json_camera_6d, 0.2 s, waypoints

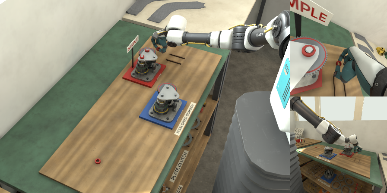R 68 -227 1667, 0 71 71, -56 -59 58, 7, tips 18 32 106, 19 63 108, 6 45 63, -10 42 56, -22 42 51. Camera 1074, 1 -71 -70
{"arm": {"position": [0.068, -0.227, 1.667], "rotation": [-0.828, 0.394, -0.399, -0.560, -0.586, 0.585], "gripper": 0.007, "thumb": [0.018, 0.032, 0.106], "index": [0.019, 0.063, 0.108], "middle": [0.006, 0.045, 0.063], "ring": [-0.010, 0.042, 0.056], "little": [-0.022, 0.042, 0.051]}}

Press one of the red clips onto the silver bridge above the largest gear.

{"arm": {"position": [0.055, -0.240, 1.606], "rotation": [-0.807, 0.415, -0.421, -0.591, -0.571, 0.570], "gripper": 0.000, "thumb": [0.018, 0.040, 0.102], "index": [0.020, 0.054, 0.104], "middle": [0.006, 0.045, 0.063], "ring": [-0.010, 0.042, 0.057], "little": [-0.022, 0.042, 0.051]}}
